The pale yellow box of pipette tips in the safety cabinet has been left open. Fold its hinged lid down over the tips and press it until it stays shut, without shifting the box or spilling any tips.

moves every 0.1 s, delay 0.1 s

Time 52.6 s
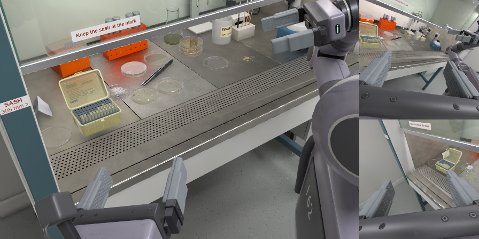C538 R546573417404529500500501600094e599610467 L489582333512507599596472490094e502635239

hold
R497502500500500499500
R491505500500500498500
R481511499499499495500
R470519498498498492500
R462526497497498491500
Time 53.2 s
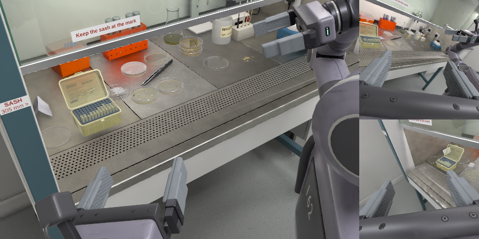C538 R540576417406534498499502600094e598610467 L489582333512507599596472490094e502635239

R459530497497498491500
R459534498497497491500
R461536498496497492500
R462538498496497493500
R465540499496497493500
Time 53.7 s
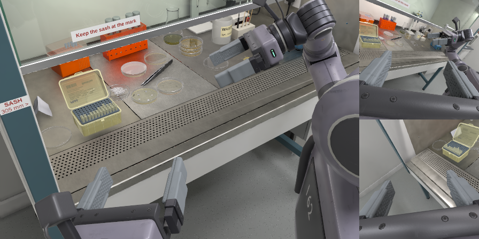C538 R518594415413549492495509600094e596612467 L489582333512507599596472490094e502635239

R467543500497497494500
R469544501497497495500e495512500
R471545502497498496500
R472545505497498496500
R471543510496499497500
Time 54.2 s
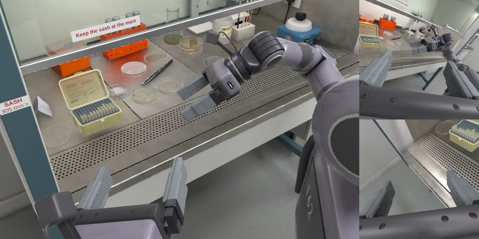C538 R501617416420557485492515599094e594617467 L489582333512507599596472490094e502635239

R469540516496501498500
R467533523496502499500
R465524531496504501500
R464515537496506502500
R464507540497506503500
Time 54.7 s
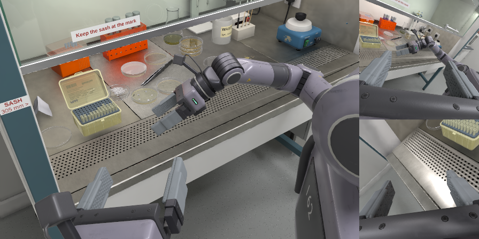C538 R484634428420558483495523597094e588630466 L489582333512507599596472490094e502635239

R464501542497506504500
R465497544497506504500
R466495545497507503500
R467492544498507504500
R469491543498506504500
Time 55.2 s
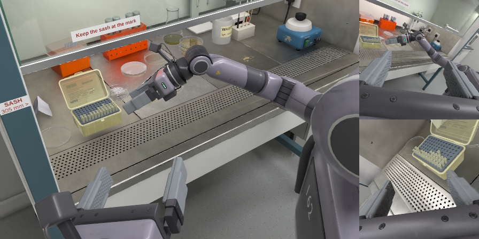C538 R465634450415552488504529596094e577638462 L489582333512507599596472490094e502635239

R472491540497505504500
R478493532497505503500
R485495521
R492496512499502501500
hold
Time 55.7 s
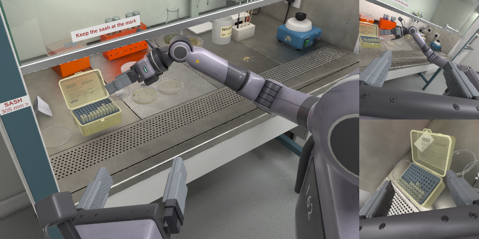C538 R453631466412548492510533594094e565639459 L489582333512507599596472490094e502635239

R499499501
hold
hold
R498500502
R495501504499499499500
R490504509498498498500
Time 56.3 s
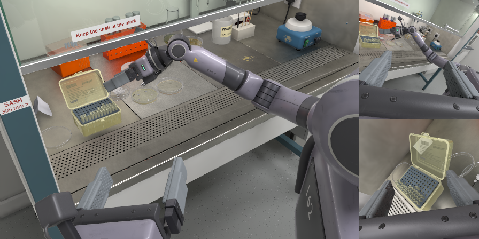C538 R452631468412547492510534594094e563638458 L489582333512507599596472490094e502635239

R483506515496498497500
R478507518495498495500
R475507520494497495500
R475508515494499496500
R475510507493502497500
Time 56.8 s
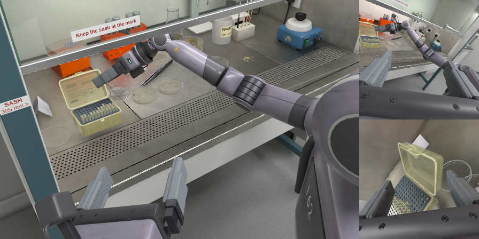C538 R442634476416552483508542590094e549632453 L489582333512507599596472490094e502635239

R478509500494504498500
R481508497495504498500
R486500499
R491488502
R497480502501500499500
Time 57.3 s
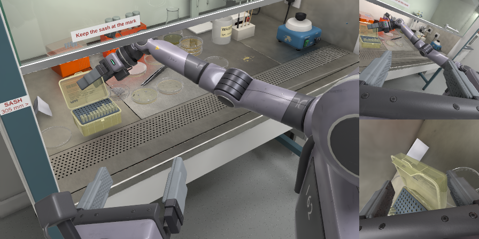C538 R432637476417553482513550586094e536623445 L489582333512507599596472490094e502635239

R500477499502499499500
R505477494503499499500
R509478487503499499500
R514483482503498500500
R516487479502498500500
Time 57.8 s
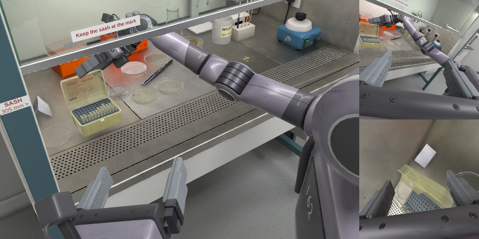C538 R434625472418555483513545588094e536618446 L489582333512507599596472490094e502635239

R518492476501497500500
R518496474501497500500
R518502474502497500500e517521507
R516506476502497500500e516518506
R514509478502497500500
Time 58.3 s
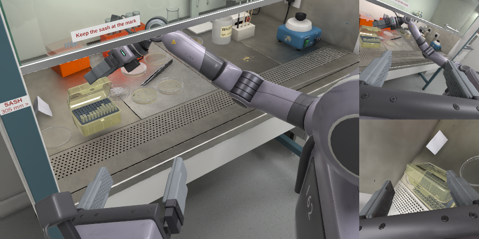C538 R444623460419556482509542591094e546629453 L489582333512507599596472490094e502635239

R512510481503496499500
R508510481503496498500
R504509479502497498500
R501507477502498499500
R500507477502498499500
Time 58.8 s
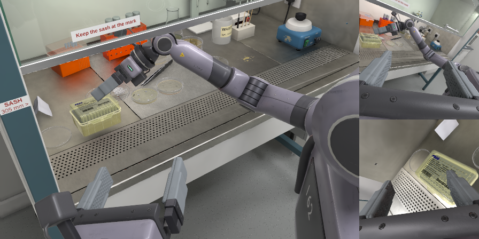C538 R448628449422559481505537593094e552634455 L489582333512507599596472490094e502635239

R500509481502498499500
R501513488502498499500
R501513494502498499500
R500511498
R500508500
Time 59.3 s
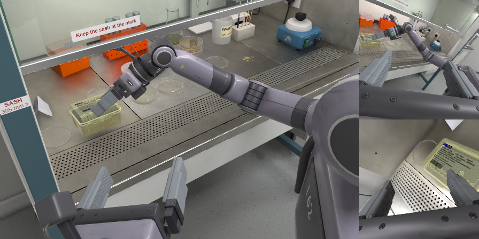C538 R449633442423561480502533594094e552636454 L489582333512507599596472490094e502635239

R500507501
R500506501
hold
hold
R500495500
R502487501
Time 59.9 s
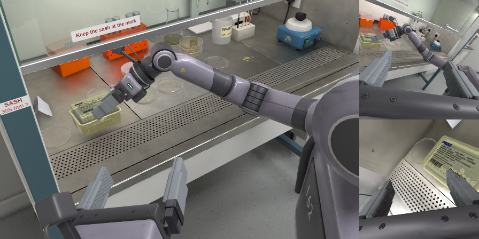C538 R449635442423561481502533594094e553638454 L489582333512507599596472490094e502635239

R512480501500499503500
R524481502502498506500
R533489503503496510500
R538495504504495514500
R539498504505495514500e560502515
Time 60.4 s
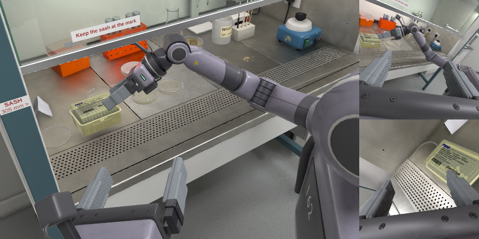C538 R457628443419555480497530595094e562637459 L489582333512507599596472490094e502636239

R537498503505495513500e561489513
R529499501504496511500e551482509
R520499501503497508500e537484505
R511500501e519491502
R504501501500499501500e507496501
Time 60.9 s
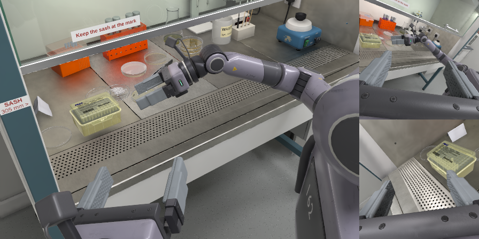C538 R474626444410538477484520597094e590632465 L489582333512507599596472490094e502635239

R500500500e500500500
hold
hold
hold
hold
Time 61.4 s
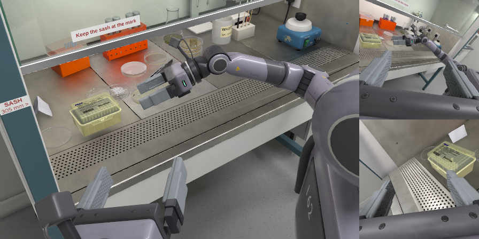C538 R475626444410537477483519597094e592631465 L489582333512507599596472490094e502635239

hold
hold
hold
hold
hold
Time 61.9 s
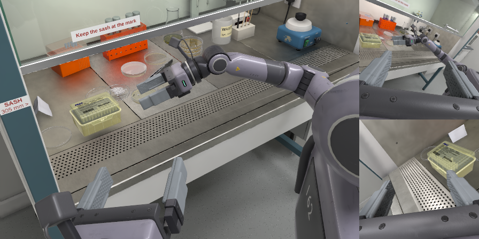C538 R475627444410537477483520597094e592631465 L489582333512507599596472490094e502635239

done
